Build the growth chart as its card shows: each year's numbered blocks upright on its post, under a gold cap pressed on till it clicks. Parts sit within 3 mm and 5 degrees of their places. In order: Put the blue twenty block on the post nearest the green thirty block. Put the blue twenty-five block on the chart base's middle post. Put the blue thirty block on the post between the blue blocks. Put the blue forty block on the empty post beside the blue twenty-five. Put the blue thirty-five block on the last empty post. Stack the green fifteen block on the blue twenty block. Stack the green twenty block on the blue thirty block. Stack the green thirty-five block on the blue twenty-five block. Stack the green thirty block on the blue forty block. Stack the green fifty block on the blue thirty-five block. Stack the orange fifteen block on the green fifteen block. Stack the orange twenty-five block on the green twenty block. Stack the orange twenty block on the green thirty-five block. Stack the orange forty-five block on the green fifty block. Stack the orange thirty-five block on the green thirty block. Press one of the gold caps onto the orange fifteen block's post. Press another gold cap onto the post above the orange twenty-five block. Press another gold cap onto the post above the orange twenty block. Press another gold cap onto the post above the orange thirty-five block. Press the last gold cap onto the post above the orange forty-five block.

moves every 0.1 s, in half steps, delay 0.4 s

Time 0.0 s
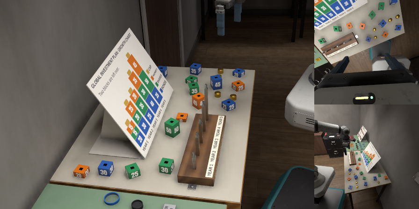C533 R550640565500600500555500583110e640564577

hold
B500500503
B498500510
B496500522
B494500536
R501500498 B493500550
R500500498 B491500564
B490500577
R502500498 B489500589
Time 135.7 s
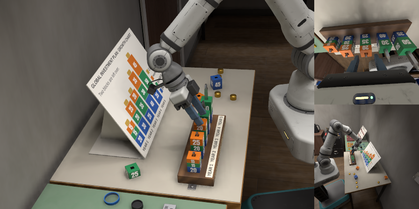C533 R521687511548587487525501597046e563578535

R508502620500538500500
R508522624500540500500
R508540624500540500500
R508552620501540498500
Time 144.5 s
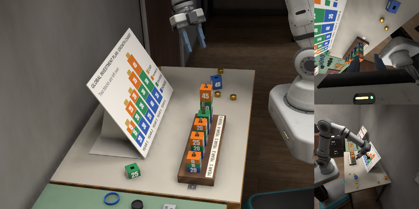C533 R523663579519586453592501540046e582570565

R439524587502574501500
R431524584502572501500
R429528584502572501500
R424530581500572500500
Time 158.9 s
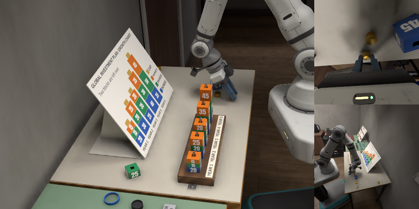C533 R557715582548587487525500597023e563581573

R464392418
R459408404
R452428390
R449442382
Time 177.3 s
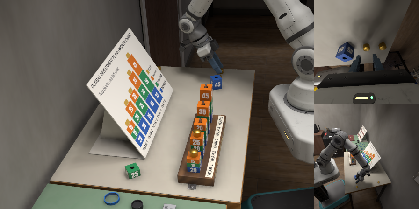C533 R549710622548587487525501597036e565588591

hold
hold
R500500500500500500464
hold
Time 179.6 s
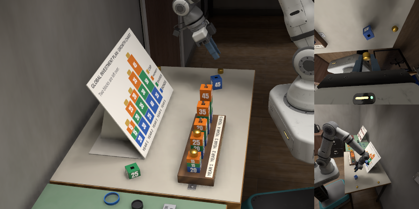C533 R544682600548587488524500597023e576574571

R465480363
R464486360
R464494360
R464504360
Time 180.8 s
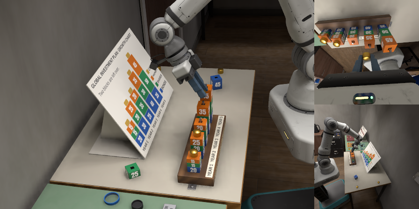C533 R524675520549587488524500597023e572573541

R500516500
hold
hold
hold
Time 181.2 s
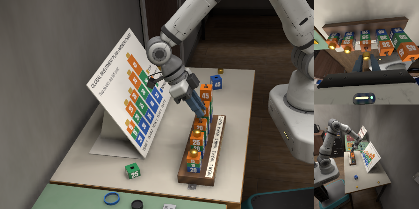C533 R522684511548586487524501597023e565577536

hold
R500500500
R500502500
R500506500
R500508500
R500510500
R500510500
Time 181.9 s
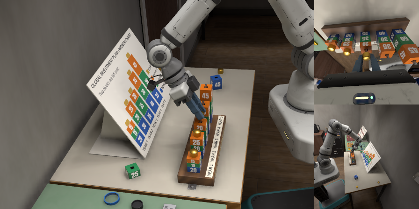C533 R521686511548587487524501597023e564578535

R500510500
R500510500
R500510500
R500510500
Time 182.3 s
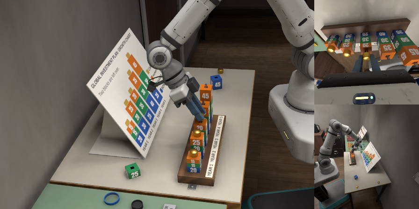C533 R521687511548587487524501597023e563578535

R500508500
R500506500
R500508500
hold
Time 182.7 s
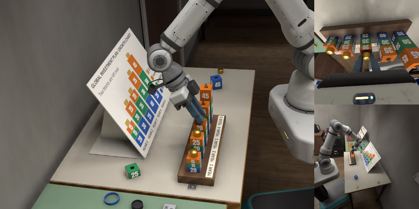C533 R521690511548587487524501597023e562579535

hold
hold
R500502500
R500502500500500500515
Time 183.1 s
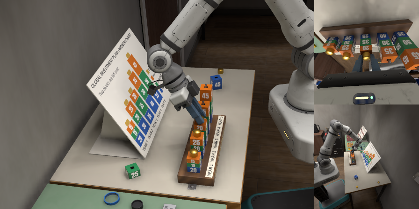C533 R521690511548586487524501597023e561579535

R500500500500500500513
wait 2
R502496501
R500480500
R499460502
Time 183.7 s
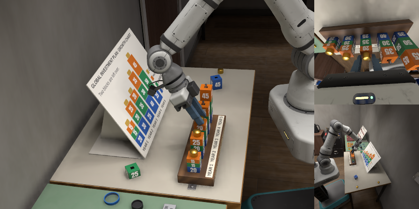C533 R521690511549586487525501597035e561580535

R501436507
R505424519
R513426546
R520440577
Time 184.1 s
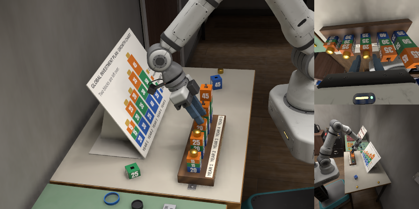C533 R521688511549586487524501597036e562579535

R527462608
R531478625
R535494631
R535504633
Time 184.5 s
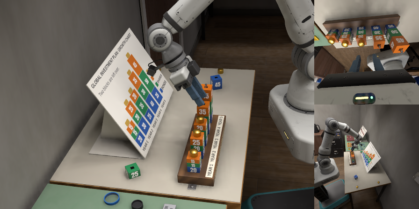C533 R523674517548587487524501597036e570574538

R535512633
R535516633
R535520633
R535526633
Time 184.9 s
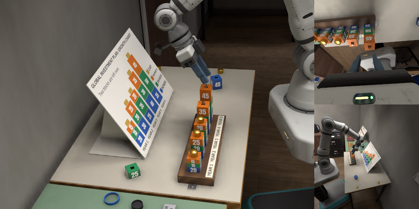C533 R529670541548587486525502597036e578570547

R533530632
R533534630
R532536629
R532540629
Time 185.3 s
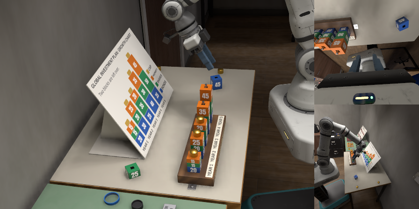C533 R536674568548586486525502597036e581570555

R530544629
R532550628
R531556625
R531562620
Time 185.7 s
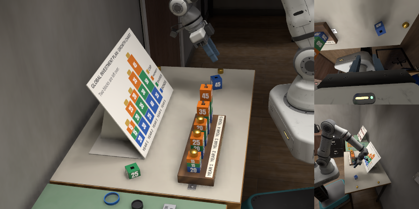C533 R543680593548586486525502597036e578572565

R527568608
R521572593
R514568562
R505556535
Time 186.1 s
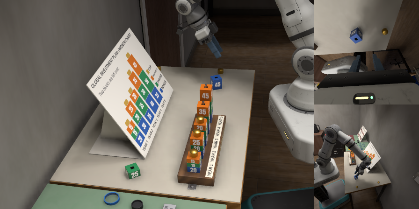C533 R549690618548586486525501597036e574578579

R502538512
R500522504
R500510500502500501500
R500504500
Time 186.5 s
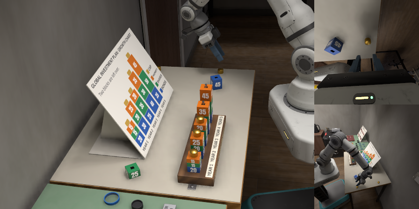C533 R553703634549586486525501597036e570587593

hold
hold
R500518500
R500536500
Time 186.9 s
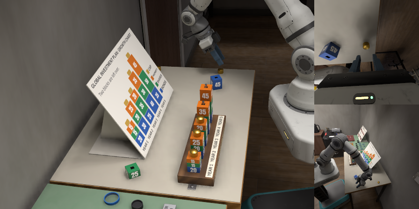C533 R553707635548587487525500597036e568589596

R500548500
R498544499
R501532498
R500520500
hold
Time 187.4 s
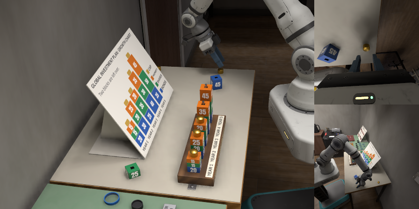C533 R553710635548587487525500597036e567591597

hold
hold
R500500500500500500464
hold
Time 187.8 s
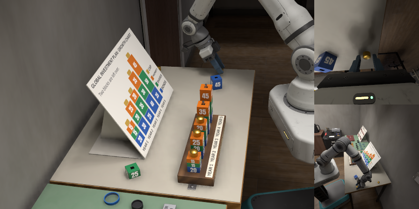C533 R553717635548587487525500597036e564595600

hold
hold
hold
hold
hold
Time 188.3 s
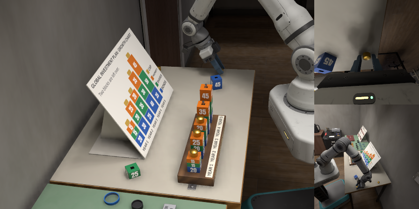C533 R553718635548587487525500597027e564595600

hold
R499480497
R499458493
R494426478
R491408459
R484400433
R479404414
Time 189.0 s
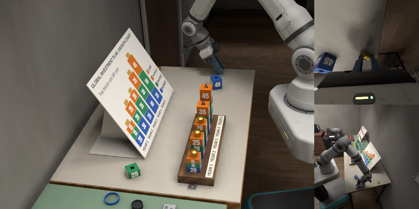C533 R553717635548587487525500597023e564594600

R475414397
R472424389
R470436382
R469442379
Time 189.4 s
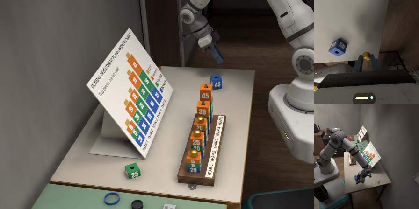C533 R551700627548587488525500597023e570584589

R469450375
R467454374
R468460372
R466466372
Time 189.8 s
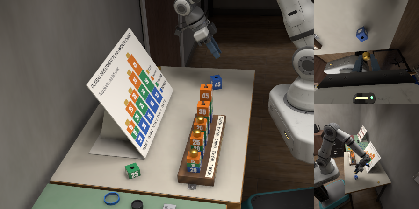C533 R545685606548587488524500597023e576575573

R467470370
R465476369
R465482367
R465490367
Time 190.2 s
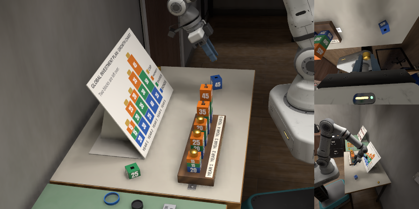C533 R539675581548587488524500597023e580570560

R465502367
R467514374
R472530398
R480542427
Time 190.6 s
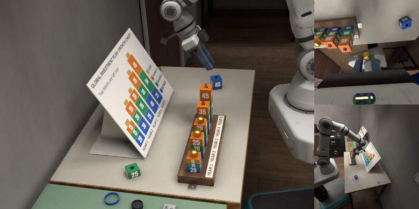C533 R533670555548587488524500597023e581569552

R488542461
R493534484
R499522497
R500512500
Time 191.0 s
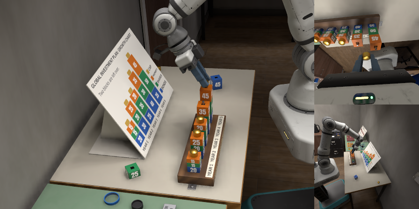C533 R527672531549587488524500597023e576571544

hold
hold
hold
R500500500
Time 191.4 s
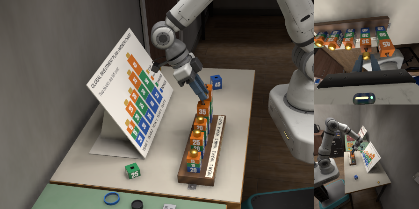C533 R525679526549586487525501597023e571574542

R500502500
R500506500
R500508500
R500508500
R500508500
R500510500
